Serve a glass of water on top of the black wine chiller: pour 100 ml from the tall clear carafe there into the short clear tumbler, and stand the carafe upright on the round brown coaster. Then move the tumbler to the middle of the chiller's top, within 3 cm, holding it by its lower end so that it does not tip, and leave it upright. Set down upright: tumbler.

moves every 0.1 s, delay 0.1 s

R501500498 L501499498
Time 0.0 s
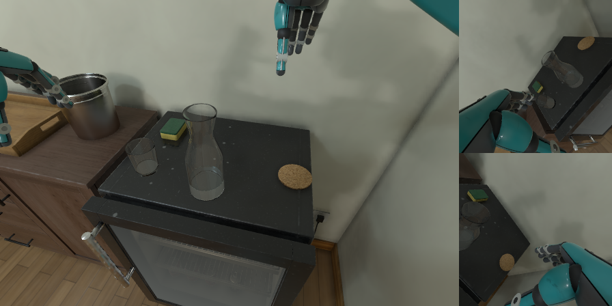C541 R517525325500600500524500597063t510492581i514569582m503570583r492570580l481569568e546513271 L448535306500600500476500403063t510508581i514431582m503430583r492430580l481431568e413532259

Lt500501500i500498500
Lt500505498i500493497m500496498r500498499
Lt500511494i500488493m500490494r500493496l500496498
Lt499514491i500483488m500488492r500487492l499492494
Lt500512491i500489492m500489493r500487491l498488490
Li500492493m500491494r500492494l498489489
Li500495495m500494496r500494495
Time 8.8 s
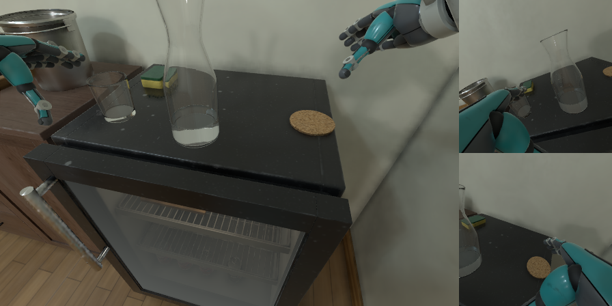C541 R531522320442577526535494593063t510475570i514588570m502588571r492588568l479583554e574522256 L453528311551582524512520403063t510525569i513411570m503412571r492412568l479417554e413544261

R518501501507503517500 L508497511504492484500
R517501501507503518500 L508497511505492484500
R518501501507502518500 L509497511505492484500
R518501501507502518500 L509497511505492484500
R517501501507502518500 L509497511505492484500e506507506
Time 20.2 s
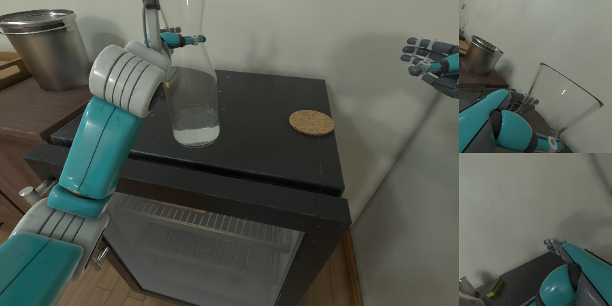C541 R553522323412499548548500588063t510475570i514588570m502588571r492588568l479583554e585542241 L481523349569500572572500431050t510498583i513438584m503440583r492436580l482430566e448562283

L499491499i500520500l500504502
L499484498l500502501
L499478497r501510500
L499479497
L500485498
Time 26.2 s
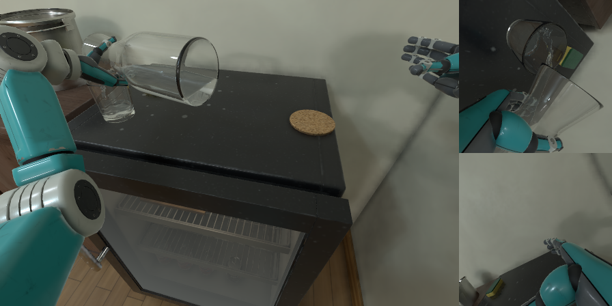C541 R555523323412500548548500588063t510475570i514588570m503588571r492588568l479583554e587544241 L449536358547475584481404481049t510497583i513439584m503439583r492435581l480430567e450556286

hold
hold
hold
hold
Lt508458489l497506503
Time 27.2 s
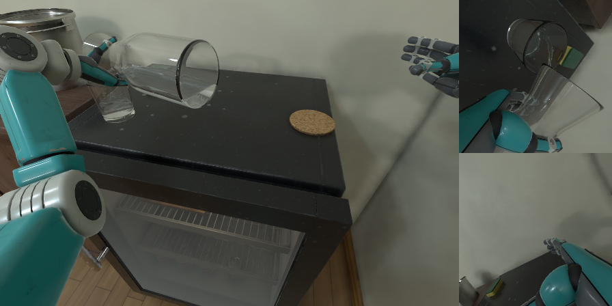C541 R555523323412500548548500588063t510475570i514588570m502588571r492588568l479583554e587544241 L450536358547475584481404481049t509497583i513439584m503439583r492435581l482431567e450556286

hold
hold
hold
hold
hold
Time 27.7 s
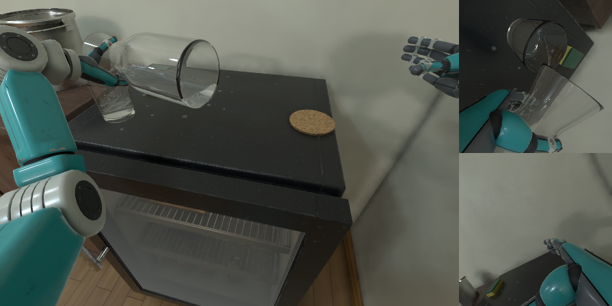C541 R555523323412500548548500588063t510475570i514588570m502588571r492588568l479583554e587544241 L450536358547475584481404481049t509497583i513439584m503439583r492435581l482431567e450556286

hold
hold
hold
Lt508458489r500509500l497507503
hold
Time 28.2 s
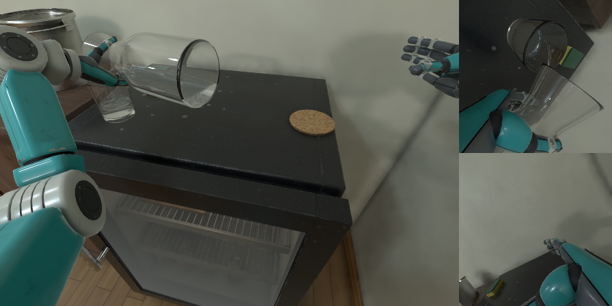C541 R555523323412500548548500588063t510475570i514588570m502588571r492588568l479583554e587544241 L450536358547475584481404481049t509497583i513439584m503439583r492435581l482431567e450556286

hold
hold
Lr499511501l496506504
hold
hold
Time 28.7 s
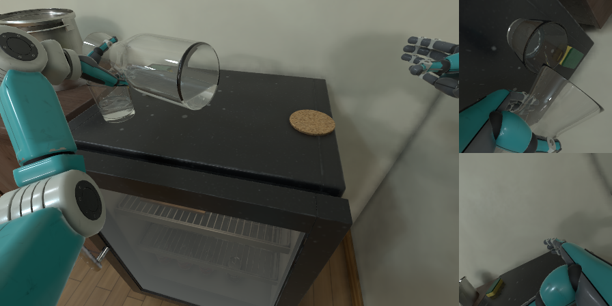C541 R555523323412500548548500588063t510475570i514588570m502588571r492588568l479583554e587544241 L450536358547475584481404481049t508497583i513439584m503439583r492435580l482430566e450556286

Lr500510501l497509504
L500498498499501498500
L500497497
L500496497499502497500
L501496497
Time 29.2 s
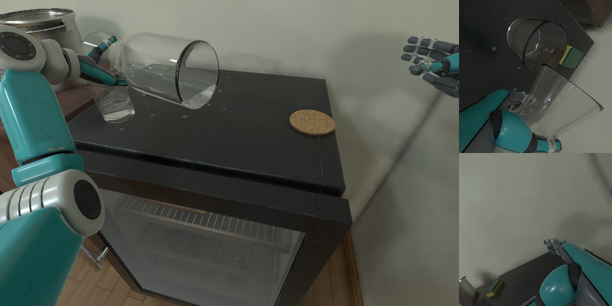C541 R555523323412500548548500588063t510475570i514588570m502588571r492588568l479583554e587544241 L450536358548474584481404481049t509497583i513439584m503439583r492435580l482431567e450556286

L501497497499500499500l497506503
L502500497500500501500
L502501497501500503500
L503500497502500504500
L503499497503500504500
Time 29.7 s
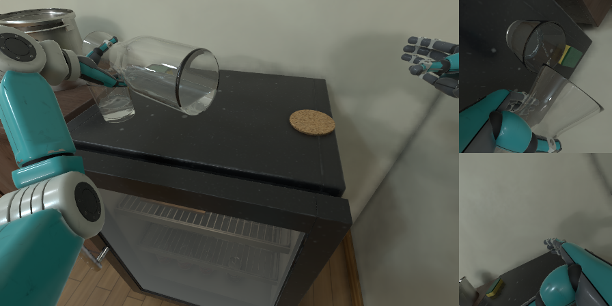C541 R555523323412500548548500588063t510475570i514588570m502588571r492588568l479583554e587544241 L450536357550475583485403479049t509497583i513439584m503439583r492435580l482431567e450557286

L502498497502500504500
L501498498501500503500
L501498498
hold
hold
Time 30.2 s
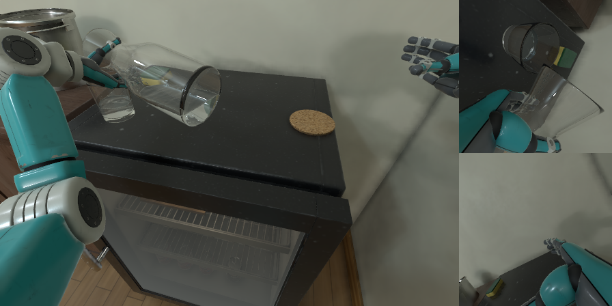C541 R555523323412500548548500588063t510475570i514588570m502588571r492588568l479583554e587544241 L451536357553475581493403475048t508497583i513439584m503439583r492435580l482431566e450558285

hold
hold
hold
hold
hold
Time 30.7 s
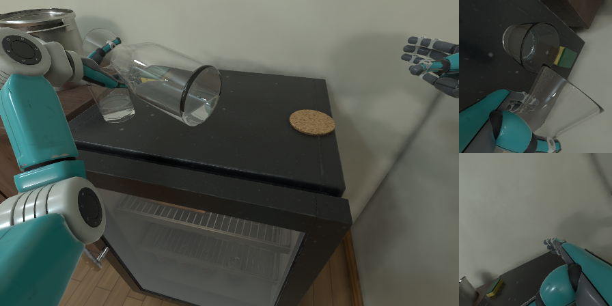C541 R555523323412500548548500588063t510475570i514588570m502588571r492588568l479583554e587544241 L451536357553475581493403475048t508497583i513439584m503439583r492435580l482431566e450558285

hold
hold
hold
Li499517500r499509501l496507504
hold
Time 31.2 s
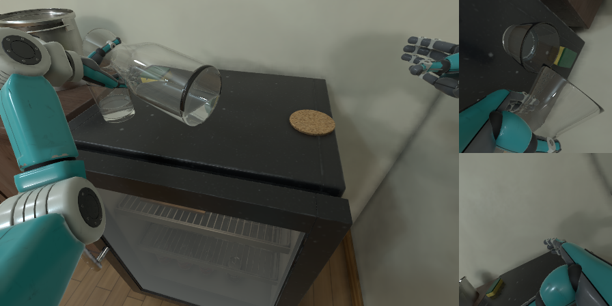C541 R555523323412500548548500588063t510475570i514588570m502588571r492588568l479583554e587544241 L451536357553475581493403475048t508497583i513439584m503439583r492435580l482430566e450558285

hold
hold
hold
hold
hold
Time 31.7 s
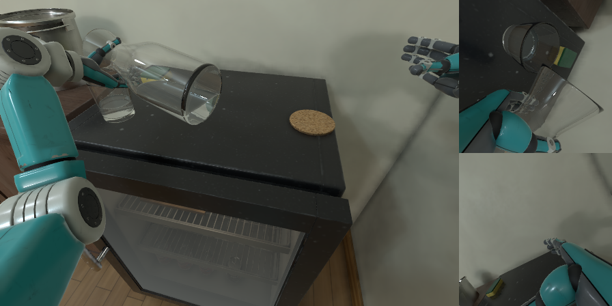C541 R555523323412500548548500588063t510475570i514588570m502588571r492588568l479583554e587544241 L451536357553475581493403475048t508497583i513439584m503439583r491435581l481430566e450558285

hold
L500497499498499496500
L499496499497498495500t511458488l498508504
L499497499496499493500
L499498499496500492500
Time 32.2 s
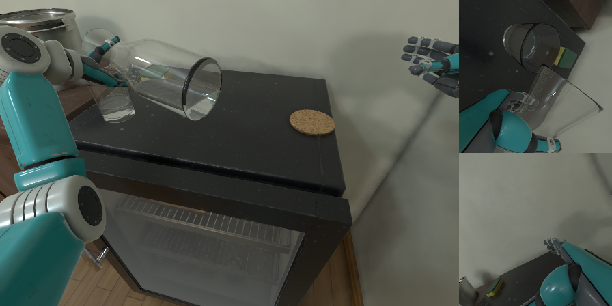C541 R555523323412500548548500588063t510475570i514588570m502588571r492588568l479583554e587544241 L451535357550475583490403476048t509497583i513439584m503439583r491435581l481430566e450558285

L499498499496500493500
L499498499496500494500
L500499499497500494500
L500498498497500495500
L500498498497500495500
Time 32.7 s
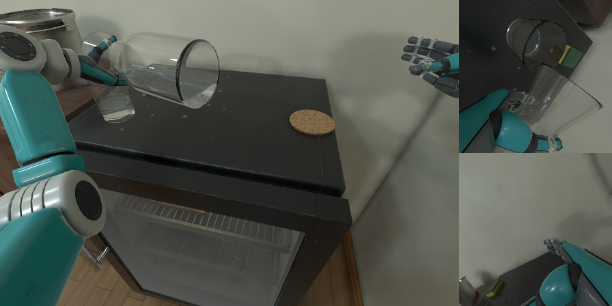C541 R555523323412500548548500588063t510475570i514588570m502588571r492588568l479583554e587544241 L450536358548474584482404481048t510497583i513439584m503439583r491435581l481431567e450556286

L500497498
L500497499498500497500
Lt507458489
hold
hold
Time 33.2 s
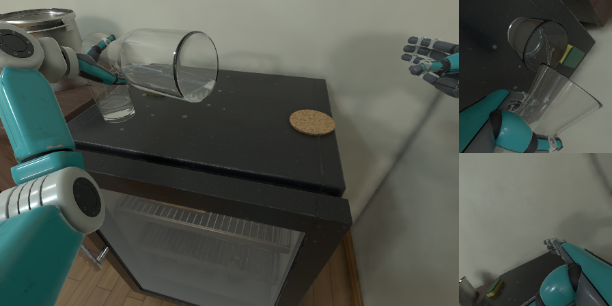C541 R555523323412500548548500588063t510475570i514588570m502588571r492588568l479583554e587544241 L450535358548474584479404483048t510497583i513439584m503439583r491435581l481431567e450555286

hold
hold
L501498498499500497500
hold
L500498498
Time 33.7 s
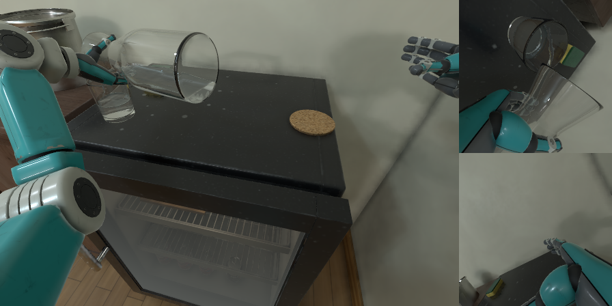C541 R555523323412500548548500588063t510475570i514588570m502588571r492588568l479583554e587544241 L450535358548474584478404482048t509497583i513439584m503439583r491435581l481431567e450555286

hold
hold
hold
hold
hold
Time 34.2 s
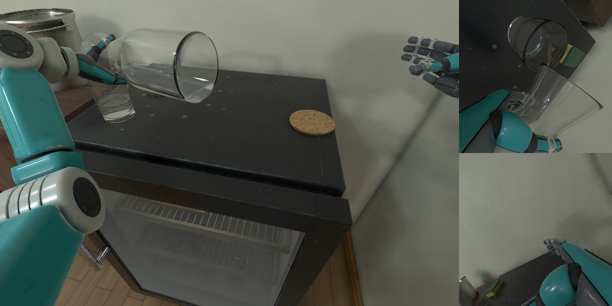C541 R555523323412500548548500588063t510475570i514588570m502588571r492588568l479583554e587544241 L450535358548474584478404482048t509497583i513439584m503439583r491435581l481431567e450555286

L501499497499500500500
L502500497501500503500t507458489l498507504
L503500497502500504500
L503500497503500505500
L502499497503500505500i499517501l499510505
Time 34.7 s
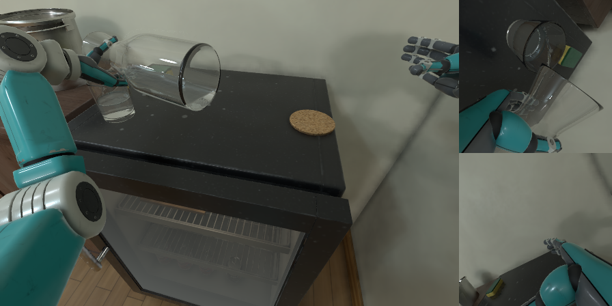C541 R555523323412500548548500588063t510475570i514588570m502588571r492588568l479583554e587544241 L450536357549474583485403479048t509497583i513439584m503439583r491435581l481430566e450557286

L502498498502500503500e497501498
L501498498500500501500e498499499
hold
L501498498
hold
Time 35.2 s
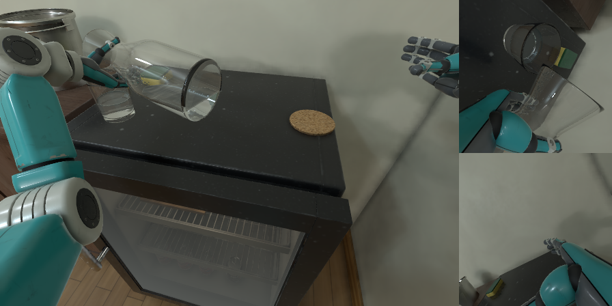C541 R555523323412500548548500588063t510475570i514588570m502588571r492588568l479583554e587544241 L451536357551475582492403476049t508498583i512438584m503440583r491435581l481430567e449558285

hold
hold
hold
hold
hold
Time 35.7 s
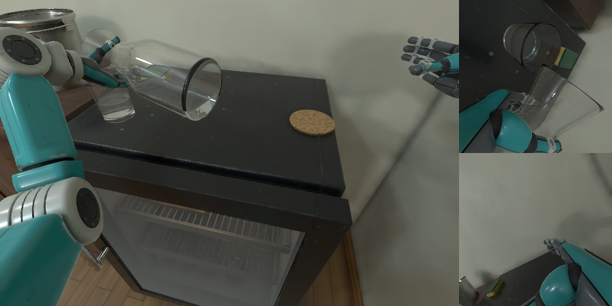C541 R555523323412500548548500588063t510475570i514588570m502588571r492588568l479583554e587544241 L451536357551475582491403476049t508498583i512438584m503440583r491435581l481430567e449558285

hold
hold
hold
hold
hold
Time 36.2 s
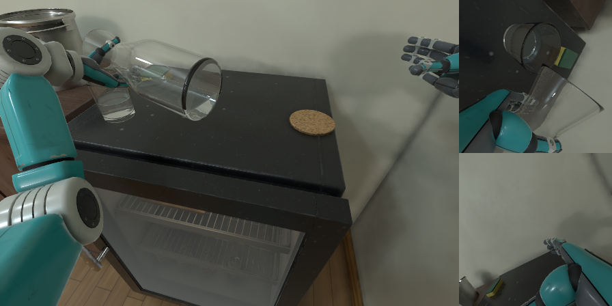C541 R555523323412500548548500588063t510475570i514588570m502588571r492588568l479583554e587544241 L451536357551475582491403476049t508498583i512438584m503440583r491435581l481430567e449558285

hold
hold
L502497498500500499500
L504496497501500501500
L509494497502501504500
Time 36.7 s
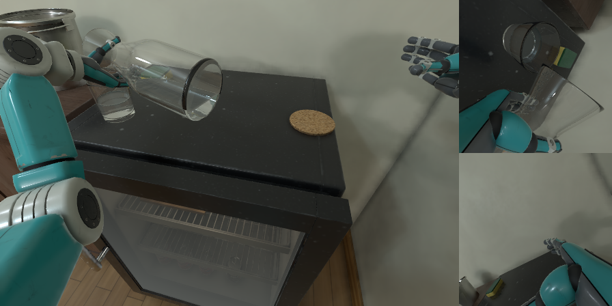C541 R555523323412500548548500588063t510475570i514588570m502588571r492588568l479583554e587544241 L451535357551475582492404475049t508498583i512438584m503440583r491435581l481430567e449558285

L513492496504501507500
L517490495506502510500
L521488494507502512500
L524487494508502514500
L526486494508502514500
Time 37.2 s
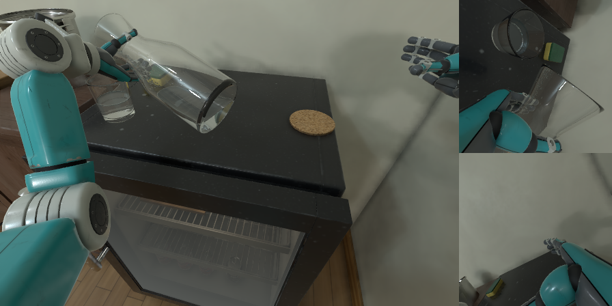C541 R555523323412500548548500588063t510475570i514588570m502588571r492588568l479583554e587544241 L460531355559477578512408464049t508498583i512438584m502440583r491435581l481430567e451559285

L527485494509502514500
L527485494509502514500
L526485493509503514500
L526485493509503514500
L526485494509502514500
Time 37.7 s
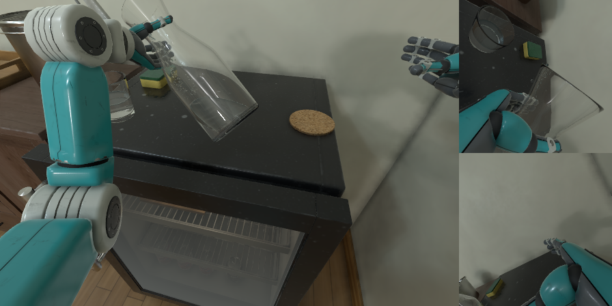C541 R555523323412499548548500588063t510475570i514588570m502588571r492588568l479583554e587544241 L475524353568482571536423447049t508498583i512438584m502440583r491435581l481430567e455559286

L526486494509502513500i501519500m499517497r500508500l498509504
L526486493510502513500
L526487493510502514500
L526489494509503514500m501517497r500509500l500505502
L526491494510503514500
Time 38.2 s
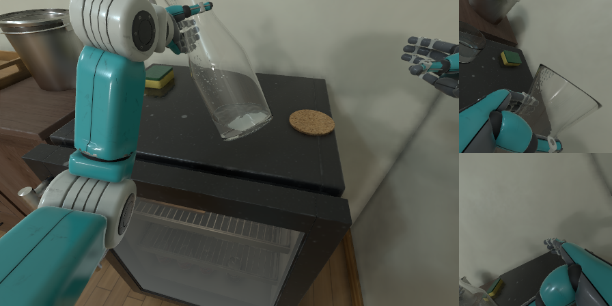C541 R555523323412499548548500588063t510475570i514588570m502588571r492588568l479583554e587544241 L489518350575490566552448432048t509498583i512439584m501440583r490436581l480433568e460556288

L525493493510502514500
L526496493510502514500e505497501
L526499494510502513500
L524502494510502513500
L520503494509502512500t505458489r501509500
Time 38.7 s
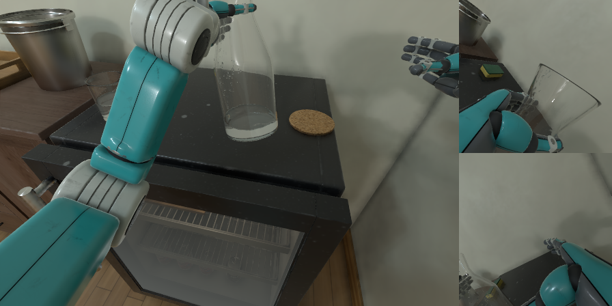C541 R555523323412499548548500588063t510475570i514588570m502588571r492588568l479583554e587544241 L504516347579498561559478423048t511498583i512439584m501440583r490437580l480433568e463555289

L516503495508502509500
L512502496505501506500t503458489i501518500m501517497r501509500l501503501
L507502497503501504500
L503500498502501503500
Lt502458489r501509500l502501501
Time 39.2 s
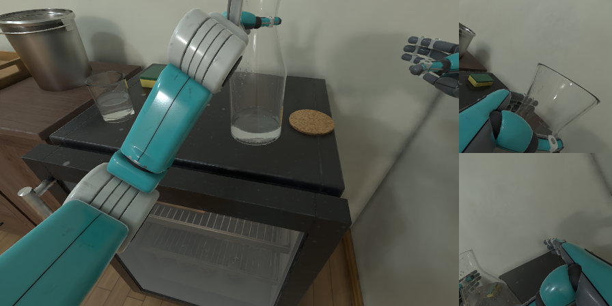C541 R555523323412499548548500588063t510475570i514588570m502588571r492588568l479583554e586544241 L512519346581503559559496419048t511498583i511439584m501440583r490437580l480434568e466556288

hold
L498499498500500500500t501458489l501502501
hold
L498498499500500501500
hold
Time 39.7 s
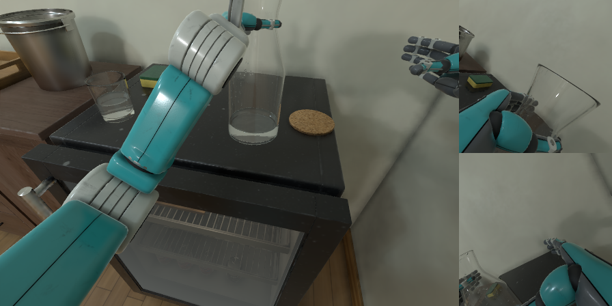C541 R555523323412499548548500588063t510475570i514588570m502588571r492588568l479583554e587544241 L512519346581503559559497419048t509498583i511439584m501440583r490437580l481433568e465556288

hold
hold
L499501498
L500504498
L500506498500500501500
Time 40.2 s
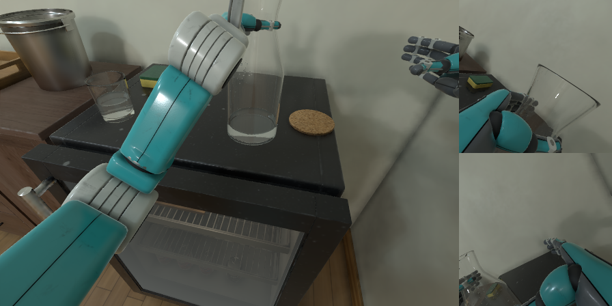C541 R555523323412499548548500588063t510475570i514588570m502588571r492588568l479583554e587544241 L512519346581504559559498419048t509498583i511439584m501440583r490437580l481433568e465556288

L499508498
L499507498
L499505498t502458490i502518501m502517497l499502501
L499502498
L499503499t501468495i501514501m501513498r501507500
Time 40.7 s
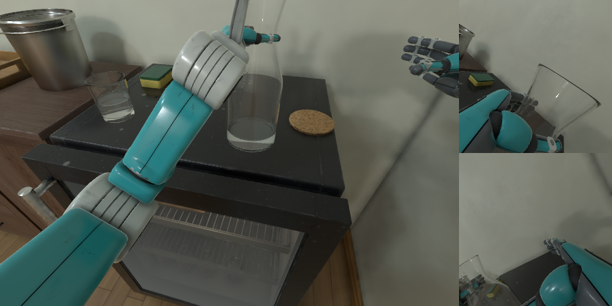C541 R555523323412499548548500588063t510475570i514588570m502588571r492588568l479583554e587544241 L512523346581504559559498419048t509498583i512439584m501440583r490437580l481433568e465559287

Lt500488501i500506501m500504500r500502500l500501500
Lt499500500i499500500m499499500r499499500l500499499
Lt499502500i499498499m499496500r499496500l500496498
Lt499502500i499496499m499494500l499494497
Lt499511496i500485493m500483495r500487496l499488491
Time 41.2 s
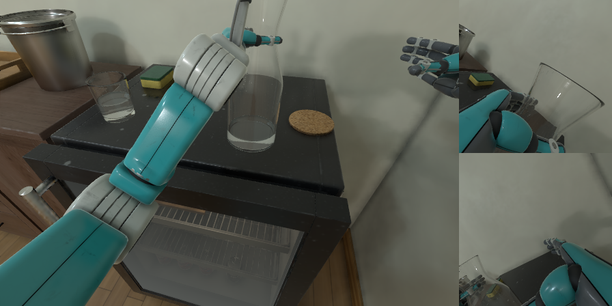C541 R555524324412499548548500588063t510475570i514588570m502588571r492588568l479583554e586544242 L512524346581505559559498419056t510503582i512436583m501438584r490434580l481430566e465559287

Lt499514493i501485493m501486495r501488496l500493494
Lt499514492i502493496r501492496l501498498
Lt500509494i502497498m501497498l501503502
Lt502504496i501498498l501502502
Lt502502498r501500500
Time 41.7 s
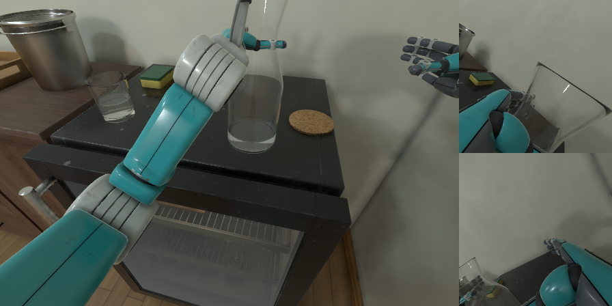C541 R555523323412499548548500588063t510475570i514588570m502588571r492588568l479583554e586544242 L512524346581505559559498419063t509520574i513425580m502423579r491423576l481424561e465559287

Li501497498
Lt502500500
hold
hold
Lt499500501i500498498
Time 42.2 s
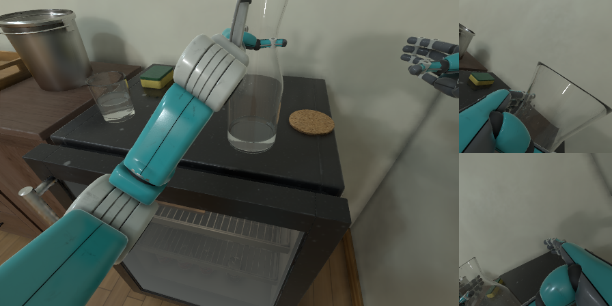C541 R555523323412499548548500588063t510475570i514588570m502588571r492588568l479583554e586544242 L512524346581505559559498419063t512523572i514424579m502422578r492422576l482424562e465559287

Lt498500501i500498498
L497499500i500498498
Li500498498
Lt499500500i500498498
Li500498498
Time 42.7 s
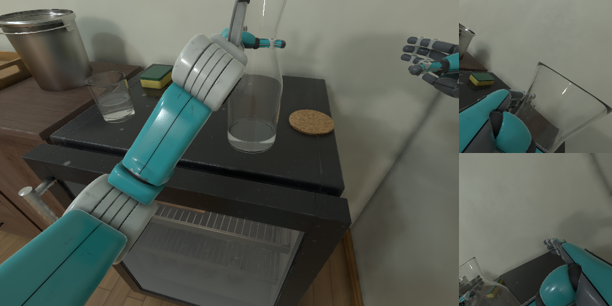C541 R555523323412499548548500588063t510475570i514588570m502588571r492588568l479583554e586544242 L512524346581505559559498419063t510523573i514425580m502422578r492422576l482424562e465559287

Li500497498
Lt500502499i500492494m501494496r500494496l499495496
L496500498t500505496i500492494
L493499495t498505496i500492494m500494496r500494496l499496495
L488499491t499507492i500493493m500495496r500495496l499497496
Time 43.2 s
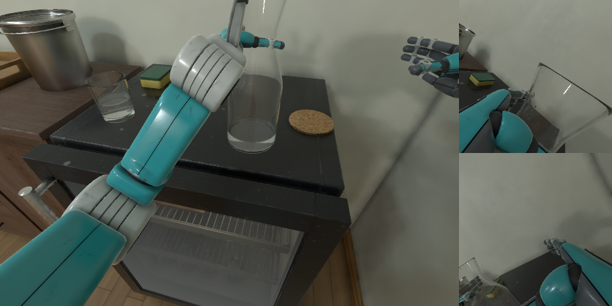C541 R555523323412499548548500588063t510475570i514588570m502588571r492588568l479583554e586544242 L511524346581505559559498419063t509523573i514420577m503417575r492417572l481421560e464560287

L482499487t500505495i500500499m500503502r500503503l500502502
L475499483501500499500t500502498i500496496m500497498r500497497l499496496e478506495
L469500480502499499500t501501499
L463504479501499500500t501500499
L459507481500499501500
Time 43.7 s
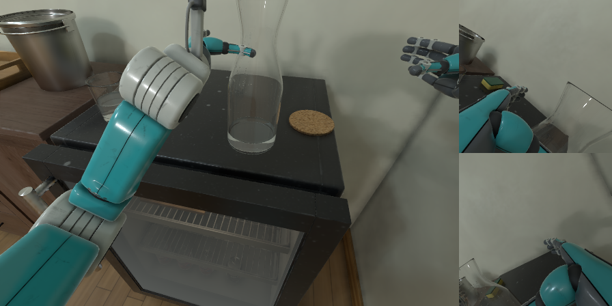C541 R553522323412499548548500588063t510475570i514588570m502588571r492588568l479583554e584542241 L497523338580503560560499420063t509525570i514413571m503413572r492413569l480418556e453562285

L454510485498497503500i500500499m500500499
L452513488497496504500
L450516493496496505500e458499473
L450517497495496505500
L450516501495496505500
